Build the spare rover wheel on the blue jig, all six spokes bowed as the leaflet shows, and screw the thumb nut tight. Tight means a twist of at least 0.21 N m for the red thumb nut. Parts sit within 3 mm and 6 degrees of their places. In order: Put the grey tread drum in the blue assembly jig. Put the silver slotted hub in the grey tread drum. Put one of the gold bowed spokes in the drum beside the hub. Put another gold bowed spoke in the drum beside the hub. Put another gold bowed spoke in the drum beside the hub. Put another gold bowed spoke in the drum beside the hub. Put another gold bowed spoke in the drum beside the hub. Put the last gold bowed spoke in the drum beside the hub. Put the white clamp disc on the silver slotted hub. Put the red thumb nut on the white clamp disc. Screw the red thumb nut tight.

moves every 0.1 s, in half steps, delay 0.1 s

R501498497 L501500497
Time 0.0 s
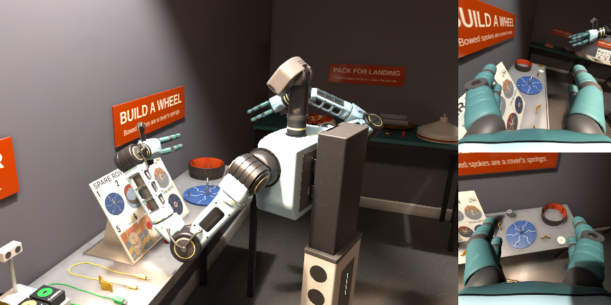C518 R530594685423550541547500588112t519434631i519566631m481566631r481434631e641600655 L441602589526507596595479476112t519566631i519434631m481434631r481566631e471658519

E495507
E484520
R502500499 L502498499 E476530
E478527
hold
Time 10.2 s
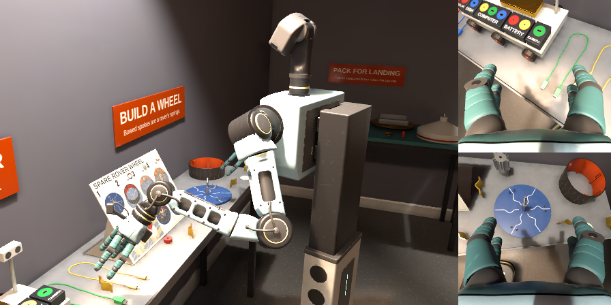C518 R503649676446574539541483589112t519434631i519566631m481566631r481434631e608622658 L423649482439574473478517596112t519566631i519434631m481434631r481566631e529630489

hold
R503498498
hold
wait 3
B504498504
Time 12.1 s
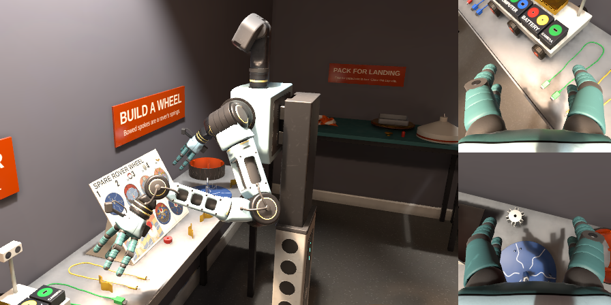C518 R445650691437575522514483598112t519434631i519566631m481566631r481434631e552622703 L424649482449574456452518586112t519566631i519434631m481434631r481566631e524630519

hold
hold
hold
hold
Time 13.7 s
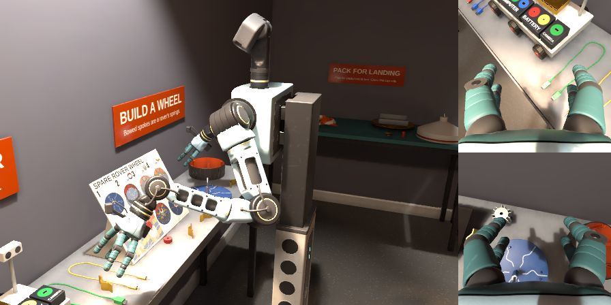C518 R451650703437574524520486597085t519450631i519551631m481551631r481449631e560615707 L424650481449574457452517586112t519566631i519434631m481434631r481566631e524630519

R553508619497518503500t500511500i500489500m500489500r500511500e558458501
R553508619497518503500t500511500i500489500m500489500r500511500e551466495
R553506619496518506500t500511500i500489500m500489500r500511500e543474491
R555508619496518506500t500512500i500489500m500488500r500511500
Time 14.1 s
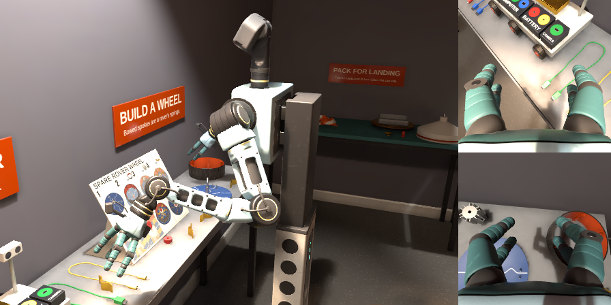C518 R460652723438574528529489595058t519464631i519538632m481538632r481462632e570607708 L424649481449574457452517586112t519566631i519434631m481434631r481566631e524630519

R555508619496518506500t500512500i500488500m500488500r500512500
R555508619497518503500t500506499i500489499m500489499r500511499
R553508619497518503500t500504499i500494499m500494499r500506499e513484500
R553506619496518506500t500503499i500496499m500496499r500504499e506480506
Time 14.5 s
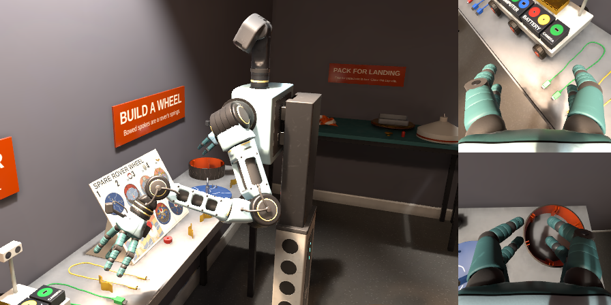C518 R469653744439573531539494592032t519477631i519525632m481525632r481475632e576604706 L424649481449574457452517586112t519566631i519434631m481434631r481566631e524631519

R553508619496518506500t500508498i500490497m500490497r500510497
R553510619496518506500t500502500i500495499m500495499r500505499
R553518613498516505500t500506499i500488497m500488497r500512497
R541542587498512505500t500496502i500504502m500504502r500496502
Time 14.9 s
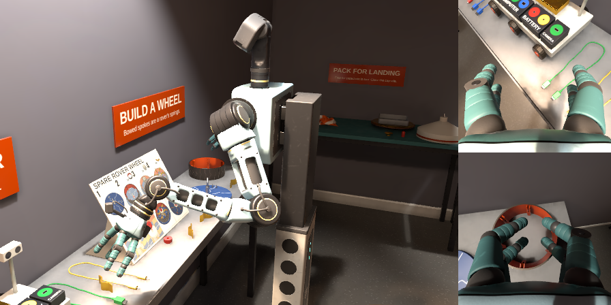C518 R479655767440571535549499587019t519482630i519517629m481517629r481483629e576600709 L424649481449574457452517586112t519566631i519434631m481434631r481566631e524630519

R527568558499508503500t500496501i500505502m500505502r500495502e474504516
R514574527e476508511
R506562511e481510507
R502536499
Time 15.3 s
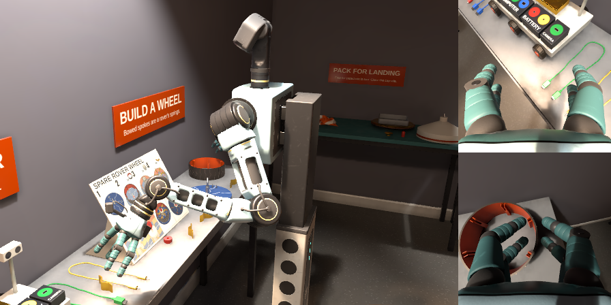C518 R483664777440571537553501585024t519479631i519520631m481519631r481480631e572600710 L424649481449574457452517586112t519566631i519434631m481434631r481566631e524631519

R501516497
hold
hold
hold
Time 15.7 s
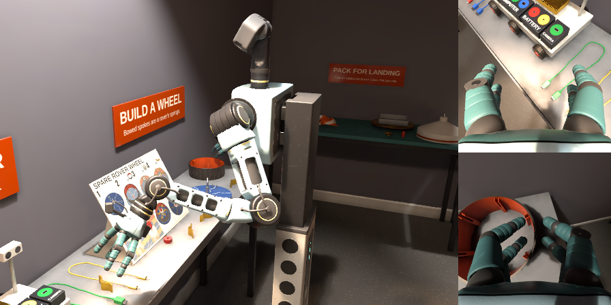C518 R484668777440571537553500585026t519479631i519521631m481521631r481479631e571602711 L424649481449574456452517586112t519566631i519434631m481434631r481566631e524631519

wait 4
R499498498
hold
hold
hold
R498510501500502500500
R497524503
R497538503
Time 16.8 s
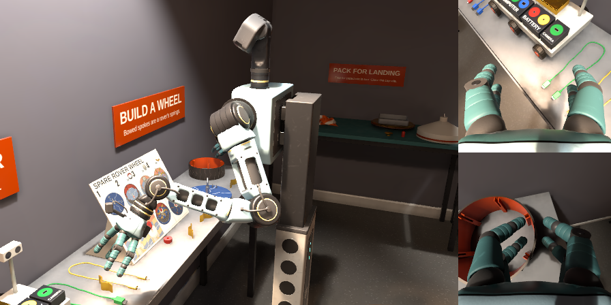C518 R483669777440571538554500584026t519479631i519521631m481521631r481479631e571602711 L424649481449574456452517586112t519566631i519434631m481434631r481566631e524631519

R497544503
R500548500
R500546500t500505500i500495500m500495500r500505500
R502542499
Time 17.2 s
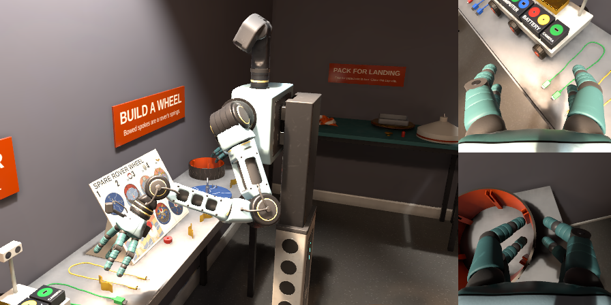C518 R483677778440571538554500584026t519479631i519521631m481521631r481479631e567606711 L424649481449574456452517586112t519566631i519434631m481434631r481566631e524631519

R502536499t500505500i500495500m500495500r500505500
R501524497t500505500i500495500m500495500r500505500
Rt500505500i500495500m500495500r500505500
Rt500505500i500495500m500495500r500505500
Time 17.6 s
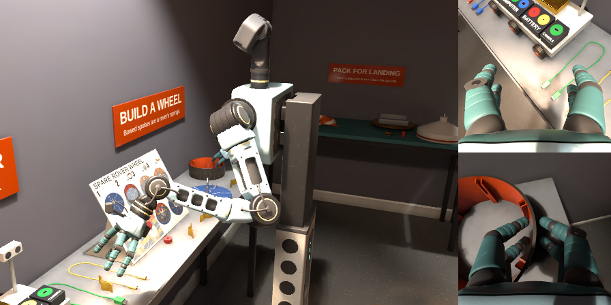C518 R483683778440571538554500584013t519486631i519515631m481514631r481485631e565609709 L424649481449574456452517586112t519566631i519434631m481434631r481566631e524631519

Rt500505500i500495500m500495500r500505500
Rt500505500i500495500m500495500r500505500
Rt500505500i500495500m500495500r500505500
Rt500500499i500495500m500499500r500505500
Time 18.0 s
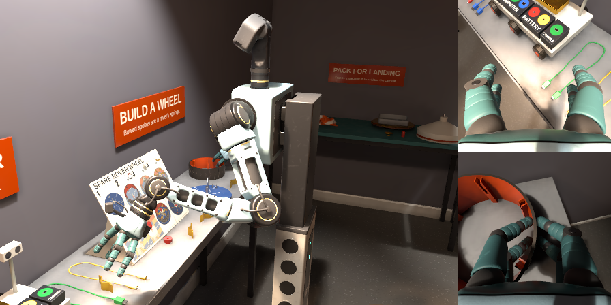C518 R483683778441571538554500584003t519491631i519509631m481510632r481491631e564610709 L424649481449574456452517586112t519566631i519434631m481434631r481566631e524631519

Rt500506497i500491496m500491496r500509496
Rt500516491i500476486m500475486r500523486
Rt500525485i500465473m500464473r500535473
Rt500526484i500463471m500463471r500536471
Rt500525484i500464471
hold
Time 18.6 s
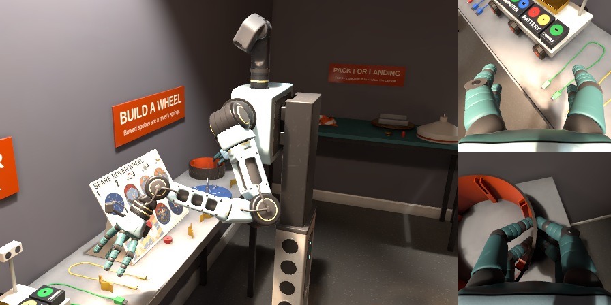C518 R483683778441571538554500584000t518493630i519507631m481507631r481494631e564610709 L424649481449574456452517586112t519566631i519434631m481434631r481566631e524631519

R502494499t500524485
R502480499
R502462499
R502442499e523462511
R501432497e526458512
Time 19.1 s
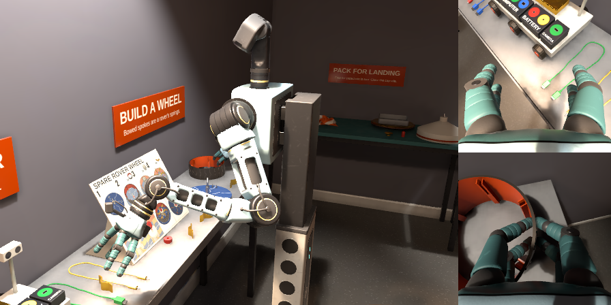C518 R483680778441571538554500584000t518493630i519506630m481508631r481494630e565608710 L424649482449574456452517586112t519566631i519434631m481434631r481566631e524631519

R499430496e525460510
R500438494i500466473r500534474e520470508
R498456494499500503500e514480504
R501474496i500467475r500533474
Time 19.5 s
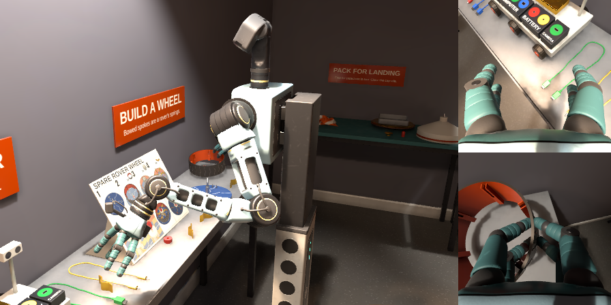C518 R483670778441571539554499584000t518491630i519505629m481509631r481495630e570602711 L424649482449574456452517586112t519566631i519434631m481434631r481566631e524631519

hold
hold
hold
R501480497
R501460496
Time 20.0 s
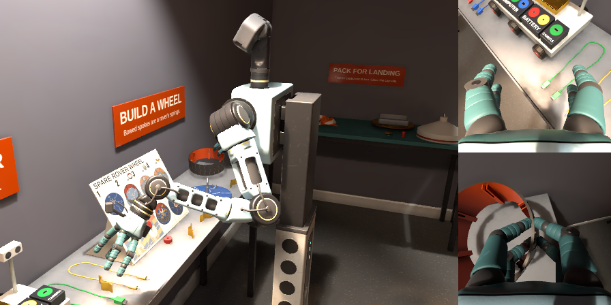C518 R483668778441571539554499584000t518491630i519505629m481509631r481495630e570601711 L424649482449574456452517586112t519566631i519434631m481434631r481566631e524631519

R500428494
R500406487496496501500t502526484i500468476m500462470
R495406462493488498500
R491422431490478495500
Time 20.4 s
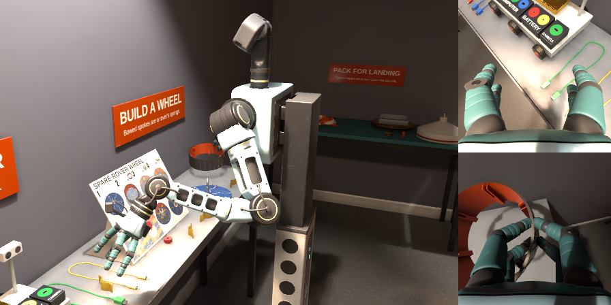C518 R483659778441571538554499584000t518491630i519505629m481509631r481495630e573598711 L424649482449574456452517586112t519566631i519434631m481434631r481566631e524631519

R486450405489472493500
R484474393487468494500e519512481
R484488387487464494500e514516480
R481494386487462494500e512512485
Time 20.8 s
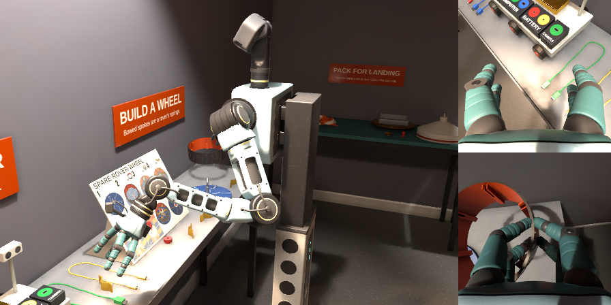C518 R480649762439575525539501592000t518491630i519505629m481509631r481495630e578598708 L424649481449574456452517586112t519566631i519434631m481434631r481566631e524631519

R481496386488462496500e509504490
R483498385487462498500e508502493
R483496385487464498500e506506492
R483496385485464501500i499469477m499461470r499533475e502520487
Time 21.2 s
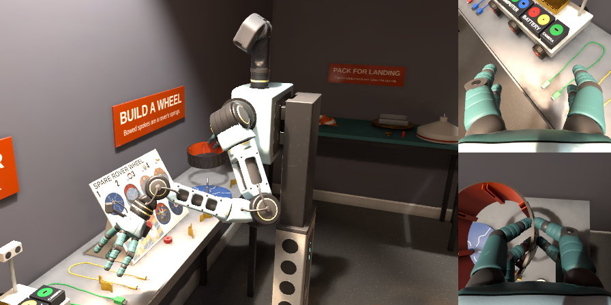C518 R477649746438578510521505598000t518491630i519505629m481509631r481495630e580598706 L424649481449574456452517586112t519566631i519434631m481434631r481566631e524631519

R483496385485462501500e497526486
R483498385486462503500e497520491
R483500385487462505500e497510497
R483508391487464507500
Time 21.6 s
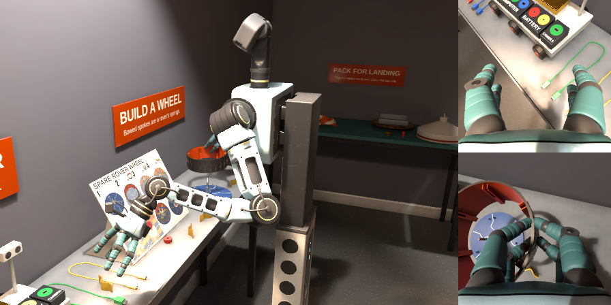C518 R474649726438578492500511599000t518491630i519505629m481509631r481495630e580601704 L424649481449574456452517586112t519566631i519434631m481434631r481566631e524630519

R487536409487470507500
R489566434489478506500
R495590462
R500594481i499469478m499461469r499533475
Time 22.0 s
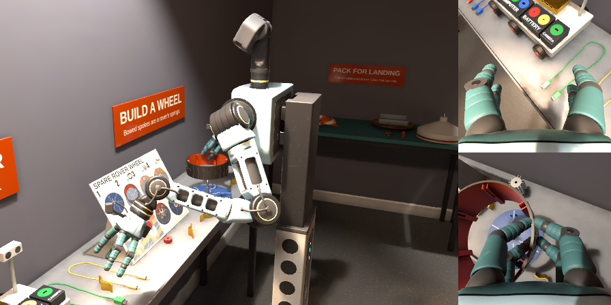C518 R472654710438575477482515597000t518491630i519505629m481509631r481495630e579603704 L424649481449574456452517586112t519566631i519434631m481434631r481566631e524631519

R502582493
R502562495
R502536495
hold
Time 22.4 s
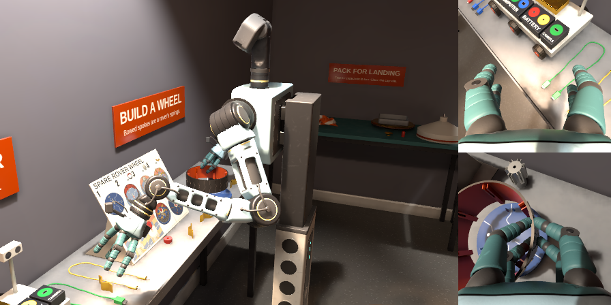C518 R471669708438575475480516597000t518491630i519505629m481509631r481495630e576607703 L424649481449574456452517586112t519566631i519434631m481434631r481566631e524631519

hold
R502498499
hold
hold
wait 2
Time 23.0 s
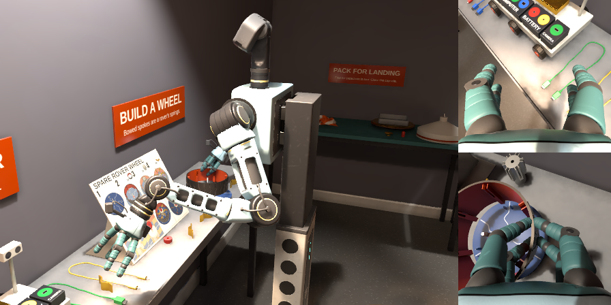C518 R471671708438575475480516597000t518491630i519505629m481509631r481495630e576608703 L424649481449574456452517586112t519566631i519434631m481434631r481566631e524631519

R501496497496500499500
hold
Rt501527483i499470478m499461468r499533475
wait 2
R502504499497498497500i499470479m499461468r499533475
R502510499
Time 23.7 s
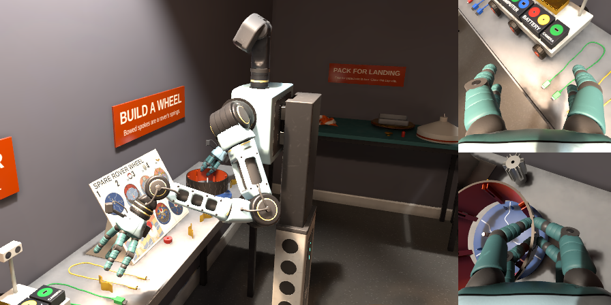C518 R471671708439575474480517596000t518491630i519505629m481509631r481495630e576608703 L424649481449574456452517586112t519566631i519434631m481434631r481566631e524631519

R502514499
R502514499
R502514499
R504514499i499470479m499461468r499533475
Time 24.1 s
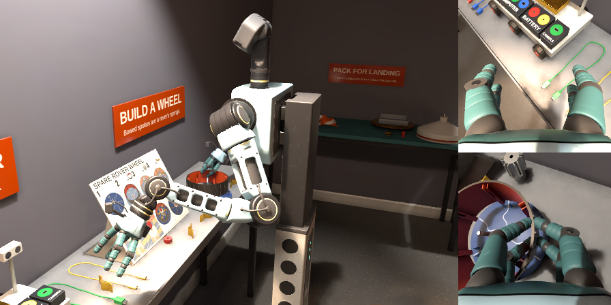C518 R471674708439575473479517596000t518491630i519505629m481509631r481495630e575609703 L424649481449574456452517586112t519566631i519434631m481434631r481566631e524631519

R504514499i499470479m499461467r499533475
R502514499i499470479m499461467r499533475
R501512497497500499500i499470479m499461467r499533475
R501512497i499470479m499461467r499533475
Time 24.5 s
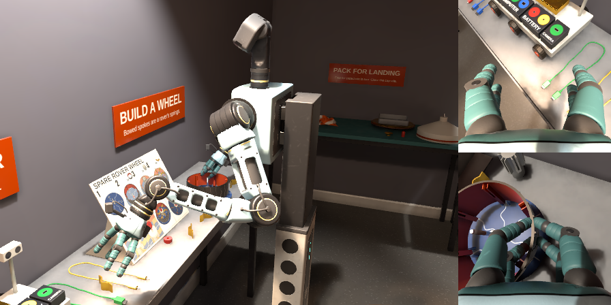C518 R471677708439575473479517596000t518491630i519505629m481509631r481495630e574610703 L424649481449574456452517586112t519566631i519434631m481434631r481566631e524631519

R501510497i499470479m499461467r499533475
R501510497i499470479m499461468r499533476
Ri499470479m499461468r499533476
Rt502527483i499470480m499460468r499532476
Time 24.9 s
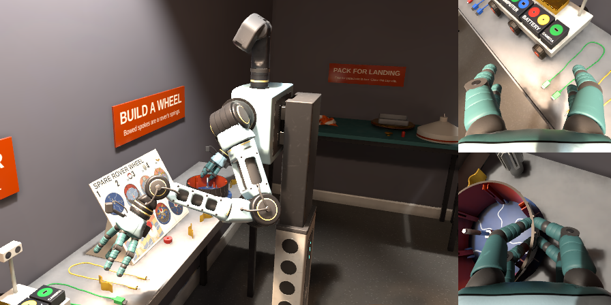C518 R471679709440575473479518596000t518491630i519505630m481509631r481495630e573611702 L424649481449574456452517586112t519566631i519434631m481434631r481566631e524631519

Ri498470480m499460468r499532476
Ri498470480m499460468r499532476
Ri498470479m499460467r499532476
Ri498470479m499460467r499532476
R501500496500500500500t501515493i499484491m499477487r499518490
Rt499500500i500500501m500500501r500501500
Rt500498500i500502500m500502500r500498500
Rt500496500i500504500m500504500r500496500
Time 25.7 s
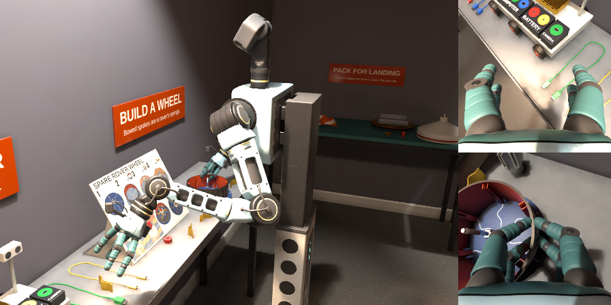C518 R471679708439575474479517596000t518491631i519506630m481510631r481494630e574611702 L424649481449574456452517586112t519566631i519434631m481434631r481566631e524631519

Rt501489500i500511500m500509499r500488500
Rt501489500i500514500m500511499r500486500
Rt500493500r500489500
Ri500506500m500504500
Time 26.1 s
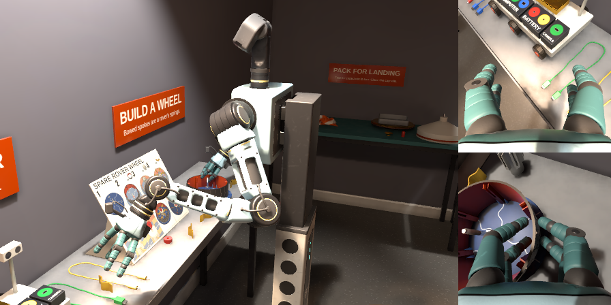C518 R471679708440575474479517596018t519481631i519516631m481518631r481485631e573612702 L424649481449574456452517586112t519566631i519434631m481434631r481566631e524631519

Rm500500501
Rm500499500
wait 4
R502490499
R502474499e506482511
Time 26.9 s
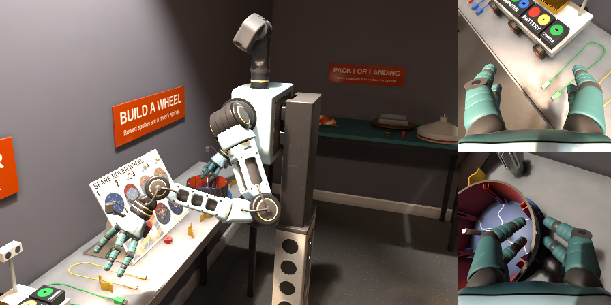C518 R471679708440575473479517596026t518479631i519521631m481521631r481479631e573612702 L424649481449574457452517586112t519566631i519434631m481434631r481566631e524631519

R500450500
R500426500
R492414494
R478414485503500501500
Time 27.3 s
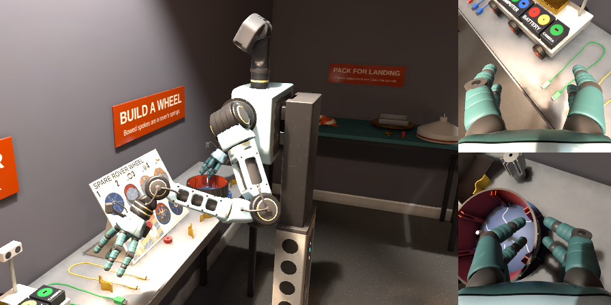C518 R471672708440575474480517596026t518479631i519521631m481521631r481479631e575608704 L424649481449574456452517586112t519566631i519434631m481434631r481566631e524631519

R451434469506500500500t500487500i500512500m500513500r500487500
R424464453509500501500i500513500
R403488441511500502500
R391500437512500504500r500495500
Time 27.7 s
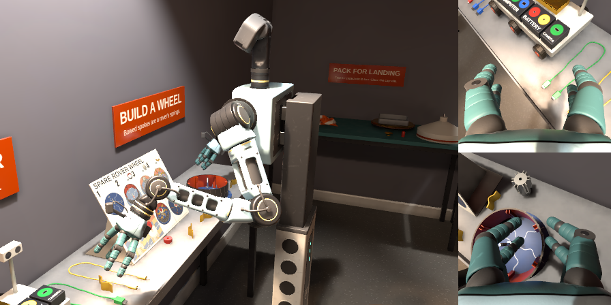C518 R462660703440576477480514597046t518468631i519531631m481531631r481469631e568605710 L424649481449574456452517586112t519566631i519434631m481434631r481566631e524631519

R385502432512500504500
R382502429512500504500
R383504427514500504500
R387506427514500504500
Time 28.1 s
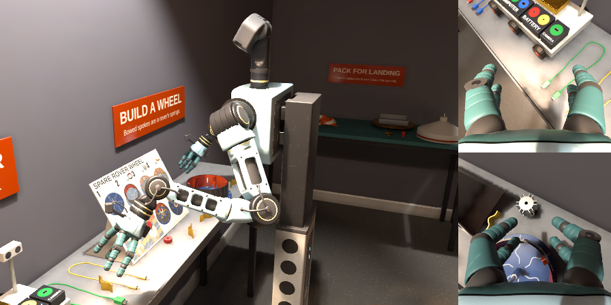C518 R446661694439577482480507598052t518466631i519534631m481534631r481466631e555614709 L424649481449574456452517586112t519566631i519434631m481434631r481566631e524631519

R409514441512500504500
R444528462
R476532481
R495524493
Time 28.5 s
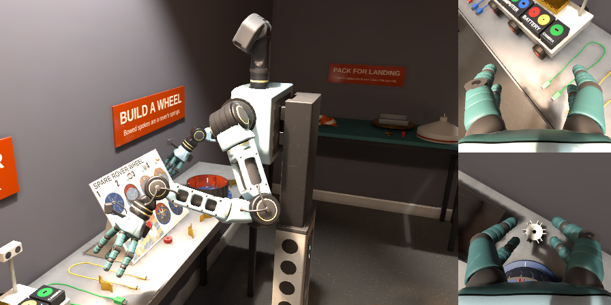C518 R429664684438577487480500598052t518466631i519534631m481534631r481466631e539624702 L424650481449574457452517586112t519566631i519434631m481434631r481566631e524631519

hold
hold
R502500499
hold
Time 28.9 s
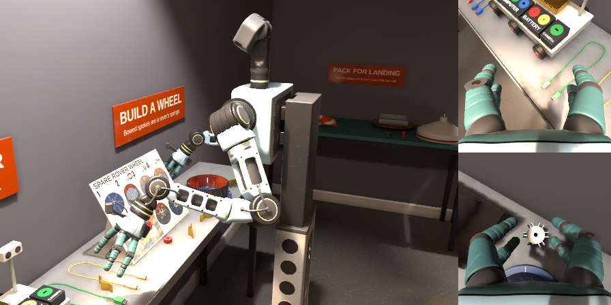C518 R428667683437577487480500598052t518466631i519534631m481534631r481466631e538626701 L424649481449574457452517586112t519566631i519434631m481434631r481566631e524631519

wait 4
R503500501
hold
hold
R503510503
R502524506
R502538506
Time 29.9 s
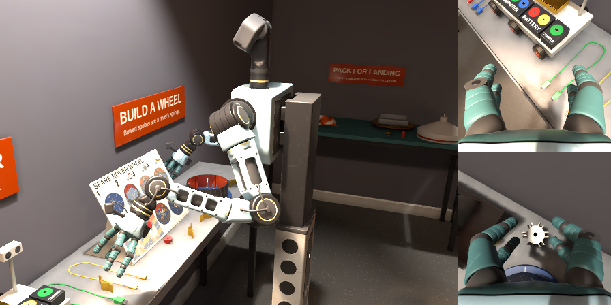C518 R428667683437577487480500598052t518466631i519534631m481534631r481466631e539626701 L424650481449574457452517586112t519566631i519434631m481434631r481566631e524631519

R501546504
R503548501
R502548499t500505500i500495500m500495500r500505500
R502542499
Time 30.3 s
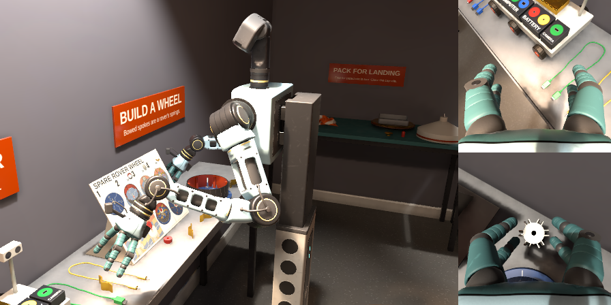C518 R428675684437577487480500598052t518466631i519534631m481534631r481466631e539627699 L424650481449574457452517586112t519566631i519434631m481434631r481566631e524631519

R503536501t500505500
R504522501t500505500i500495500m500495500r500505500
R504512499t500504500i500495500m500495500r500505500
Rt500505500i500501500
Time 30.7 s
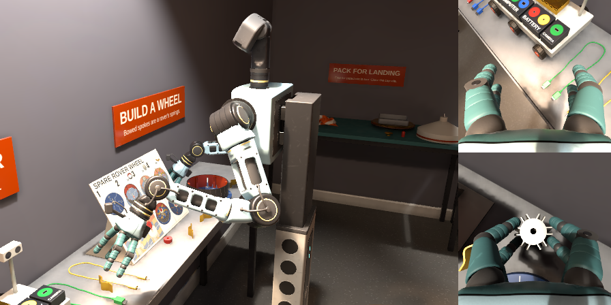C518 R428681684437577487480500598042t518472631i519529631m481529631r481471631e538628697 L424650481449574457452517586112t519566631i519434631m481434631r481566631e524631519

Rt500504500m500495500r500499500
R503502501t500504500m500495500r500499500
Rt500505500m500499500
Rt500505499i500491499m500491498r500509499
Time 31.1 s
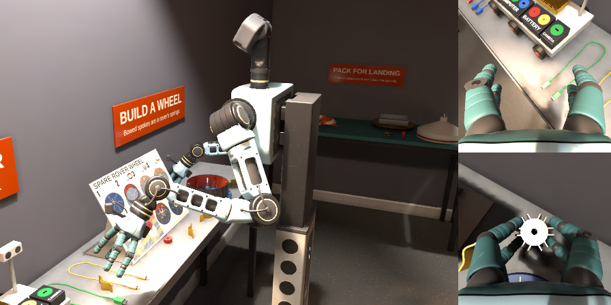C518 R428681684437577487480500598039t519476631i519530631m481526631r481473631e538628697 L424650481449574457452517586112t519566631i519434631m481434631r481566631e524631519

Rt500516494i500474492m500475490r500526491
Rt500525488i500460482m500461480r500539481
Rt500526488i500463481m500457477r500541478
hold
